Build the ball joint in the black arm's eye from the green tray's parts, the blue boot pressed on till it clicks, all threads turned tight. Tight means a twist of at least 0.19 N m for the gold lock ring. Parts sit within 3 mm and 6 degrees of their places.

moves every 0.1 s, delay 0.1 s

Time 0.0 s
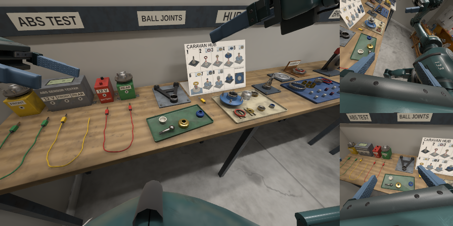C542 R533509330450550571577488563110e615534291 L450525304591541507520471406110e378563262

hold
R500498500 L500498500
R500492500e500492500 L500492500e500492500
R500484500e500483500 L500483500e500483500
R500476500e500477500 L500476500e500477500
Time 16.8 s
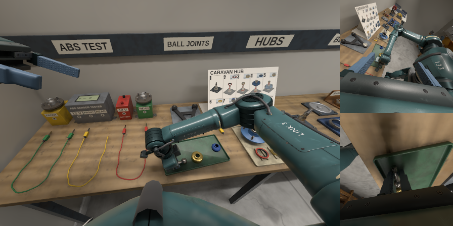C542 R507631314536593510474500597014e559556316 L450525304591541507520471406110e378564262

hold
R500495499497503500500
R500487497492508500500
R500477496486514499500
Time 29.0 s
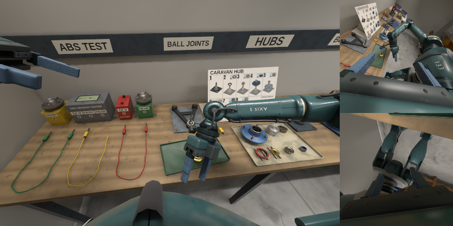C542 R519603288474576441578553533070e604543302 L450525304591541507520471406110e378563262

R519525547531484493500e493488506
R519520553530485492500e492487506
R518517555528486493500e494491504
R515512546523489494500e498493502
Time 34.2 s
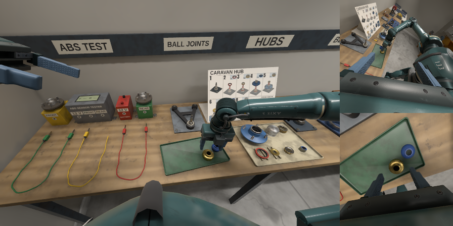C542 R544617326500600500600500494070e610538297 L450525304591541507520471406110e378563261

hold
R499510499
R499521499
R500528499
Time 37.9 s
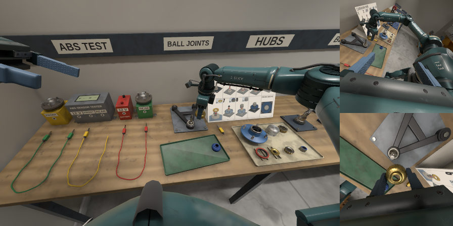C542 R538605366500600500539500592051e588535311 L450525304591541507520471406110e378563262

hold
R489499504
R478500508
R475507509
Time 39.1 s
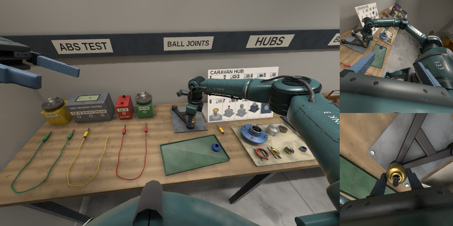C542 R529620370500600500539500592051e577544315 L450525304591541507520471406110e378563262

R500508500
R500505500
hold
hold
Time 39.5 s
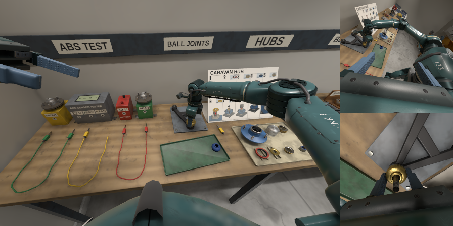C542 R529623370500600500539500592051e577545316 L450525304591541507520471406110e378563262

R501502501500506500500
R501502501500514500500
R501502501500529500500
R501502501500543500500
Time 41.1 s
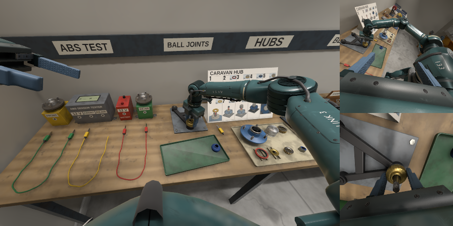C542 R529624370499600501548501412051e576543316 L450526304591541507520471406110e378564261

R501502500499553499500
R501502500498551499500
R501502500498540500500
R501502500498527500500
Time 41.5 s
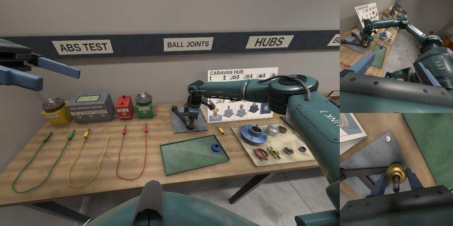C542 R529623370500600501477501403051e576543316 L450526304591541507520471406110e378564261

R501502500499514500500
R501502500499506500500
hold
hold
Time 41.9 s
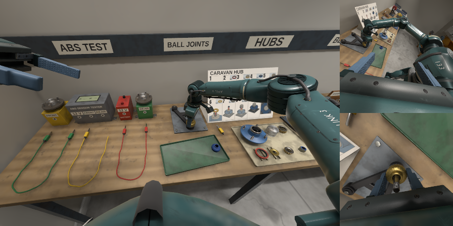C542 R529624370500600501454501411051e576542316 L450526304591541507520471406110e378564261

R500500500500500500500
hold
hold
hold
R501501500499494500512
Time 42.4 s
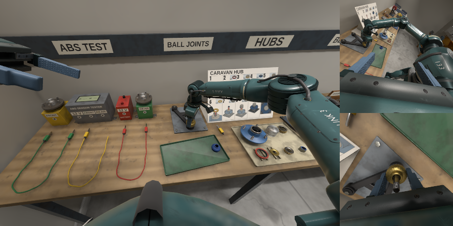C542 R529623370500600501453501412051e576542316 L450526304591541507520471406110e378564261

R501502500499486500500
R501502500499468500500
R500501500500452501500
R500500500500444501500
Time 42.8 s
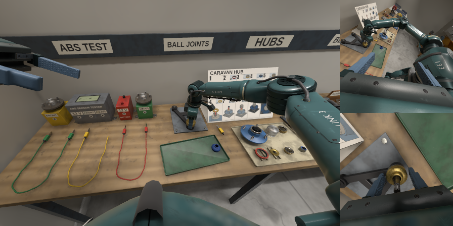C542 R529624370500600500484500401063e576543316 L450526304591541507520471406110e378564261

R500500500500442500500
R500500501501442500500
R500500500501442500500
R500500500500442501500
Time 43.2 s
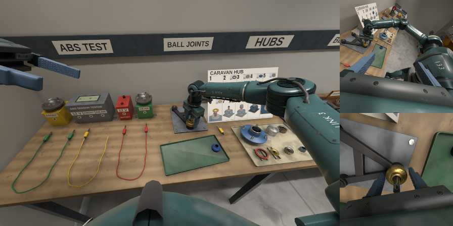C542 R529624370500600500561500421063e576545316 L450526304591541507520471406110e378564261

R499500500500441501500
R500501500501441500500
R500500500501442500500
R500500500500442500500e499498500
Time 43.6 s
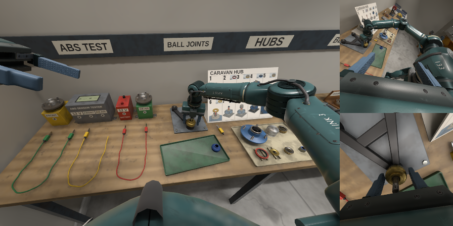C542 R529624369500600500600500494063e577546315 L450526304591541507520471406110e378564261

R500500500500442500500
R500500500500442501500
R500500500500442501500
R500500500501442501500
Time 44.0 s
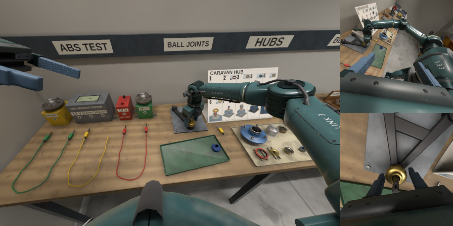C542 R529624369500600500572500569063e576546316 L450526304591541507520471406110e378564261

R500500500501441500500
R500500500500441500500
R500500500500442500500
R500500500500442501500
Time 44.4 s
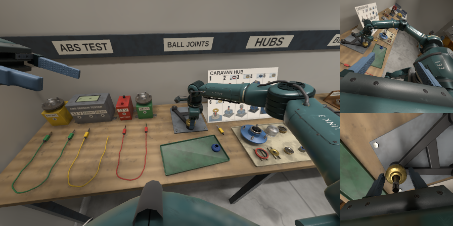C542 R529624370500600500496500600063e577547315 L450526304591541507520471406110e378564261

R500500500500442501500
R500500500501442500500
R500500500501442500500e499498501
R500500500500442500500
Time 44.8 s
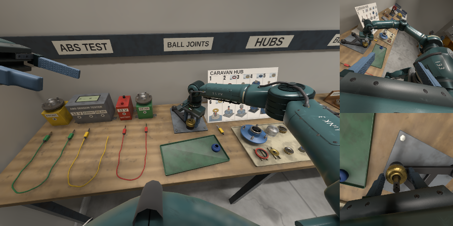C542 R529624369500600500423500564063e577548315 L450526304591541507520471406110e378564261

R500500501500442500500
R500500500500441501500
R500500500500444501500
R500500500500457500500
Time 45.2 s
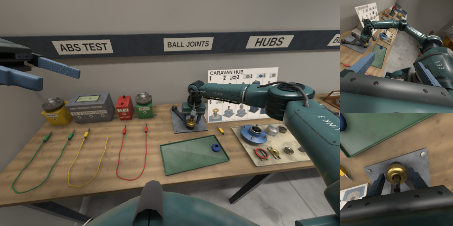C542 R529624370500600500401500486063e577548315 L450526304591541507520471406110e378564261

R500500500501473500482
R500500500500492500500
R501500500500509500500
R501500501500531500500
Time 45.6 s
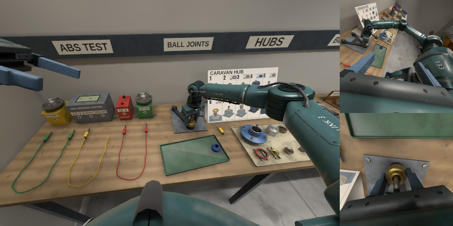C542 R529624369500600500410500457052e577548315 L450526304591541507520471406110e378564261

R501500501500548499500
R501500501500557499500e498496501
R501500501500559499490
R501500501500559499500
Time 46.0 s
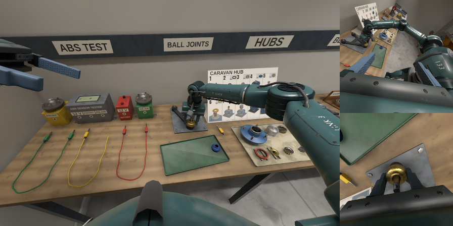C542 R529625369500600500403500523052e577548315 L450526304591541507520471406110e378564261

R501500501499559499500
R501500501499559499500
R501500501499559499500
R501500501499559499500
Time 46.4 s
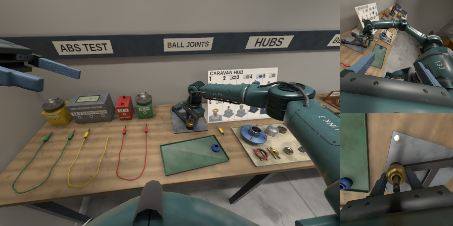C542 R529625370499600500452499588051e577548315 L450526304591541507520471406110e378564261

R501500501499559499500
R501500501498559499500e498496500
R501500500498558500500
R501500500498558500500
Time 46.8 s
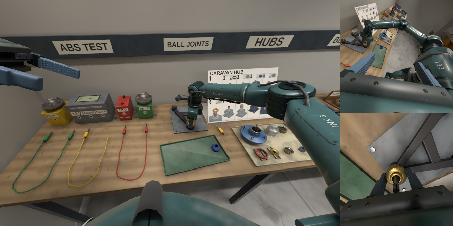C542 R529624370500600501533499594052e577546315 L450526304591541507520471406110e378563261

R501500500498559500500
R501500501499559500500
R501500501499559500500
R501500501499559500500
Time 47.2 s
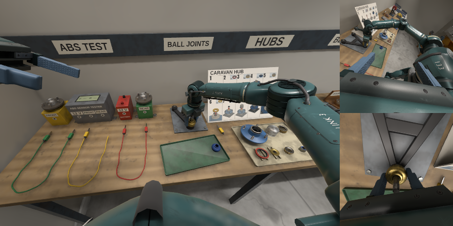C542 R529624370500600501592499539051e577546316 L450525304591541507520471406110e378563262

R501500500499559500500
R501499500499559500500e498495501
R501499500500559500500
R501499501500558500500
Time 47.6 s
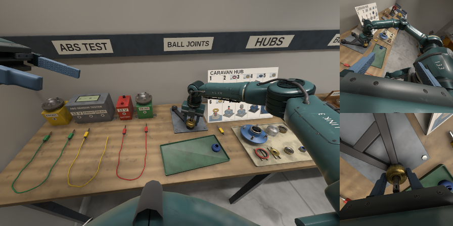C542 R529625369500600500590500457051e576545316 L450526304591541507520471406110e378564261

R501499501500558500500
R501499500500559500500
R501499500499559500500
R501499500499559500500
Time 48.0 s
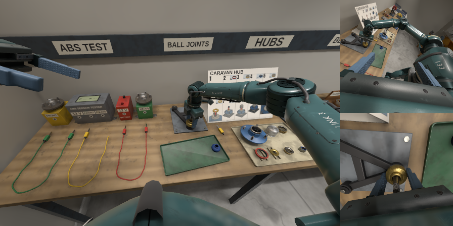C542 R529625369500600500529500404051e576545316 L450526304591541507520471406110e378564261

R501499500499556499500
R501499500499543499500
R501499500499529500500
R501499500499514500500
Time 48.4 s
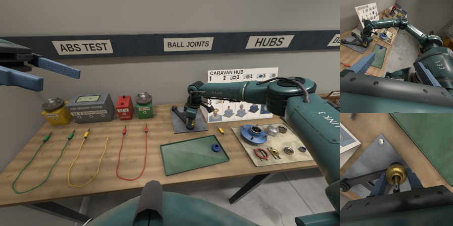C542 R529625369500600501461501408051e576544316 L450526304591541507520471406110e378564261

R501499500499505500500
hold
hold
R501499500499494500512
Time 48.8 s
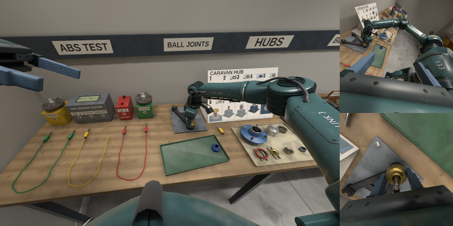C542 R529625370500600501453501412051e576544316 L450526304591541507520471406110e378564261

R501500500499485500500
R501500500499467500500
R500500500500452501500
R499500500500443501500e501499499
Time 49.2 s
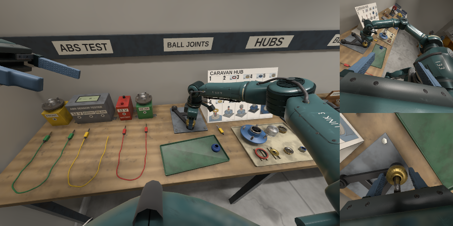C542 R529625370500600500484500401063e576544316 L450526304591541507520471406110e378564261

R500500500500442500500
R500500500500442500500
R500500500500441500500
R500501500501441500500
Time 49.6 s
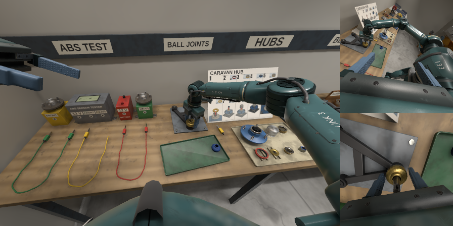C542 R529624370500600500562500421063e576545316 L450526304591541507520471406110e378564261

R500500500501442501500
R500500499500442501500
R500500500500442500500
R500500500501442500500
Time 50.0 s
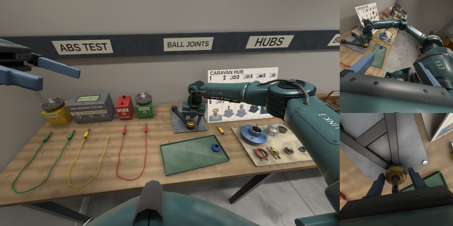C542 R529624369500600500600500493063e577546315 L450526304591541507520471406110e378564261

R499500500501441501500
R500500500500441501500
R501500501500442500500e499498500
R500500500500442500500
